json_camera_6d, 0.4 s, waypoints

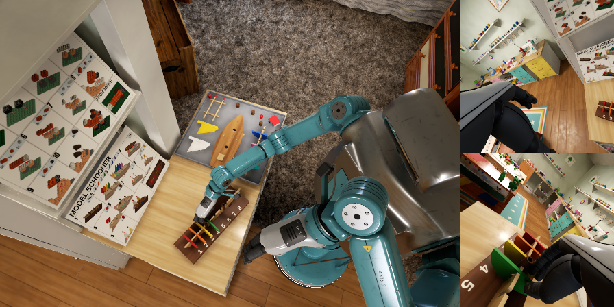R -106 265 1198, -9 54 84, -66 60 -46, 13, tips 15 33 124, 21 60 126, 4 61 126. L 90 184 584, 0 47 89, 94 -29 15, 96, tips 15 12 123, 21 -106 124, 4 -106 125. Base. Camera 1273, 0 -47 -88
{"right": {"position": [-0.106, 0.265, 1.198], "rotation": [0.750, 0.591, -0.297, -0.655, 0.603, -0.455], "gripper": 0.013, "thumb": [0.015, 0.033, 0.124], "index": [0.021, 0.060, 0.126], "middle": [0.004, 0.061, 0.126]}, "left": {"position": [0.090, 0.184, 0.584], "rotation": [-0.327, -0.836, 0.441, 0.945, -0.292, 0.148], "gripper": 0.096, "thumb": [0.015, 0.012, 0.123], "index": [0.021, -0.106, 0.124], "middle": [0.004, -0.106, 0.125]}, "base": [0.000, 0.000, 0.000]}

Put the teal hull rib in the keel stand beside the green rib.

{"right": {"position": [-0.066, 0.197, 1.203], "rotation": [0.786, 0.550, -0.282, -0.613, 0.632, -0.474], "gripper": 0.012, "thumb": [0.015, 0.033, 0.124], "index": [0.021, 0.061, 0.126], "middle": [0.004, 0.060, 0.126]}, "left": {"position": [0.090, 0.184, 0.584], "rotation": [-0.327, -0.836, 0.441, 0.945, -0.292, 0.148], "gripper": 0.096, "thumb": [0.015, 0.012, 0.123], "index": [0.021, -0.106, 0.124], "middle": [0.004, -0.106, 0.125]}, "base": [0.000, 0.000, 0.000]}
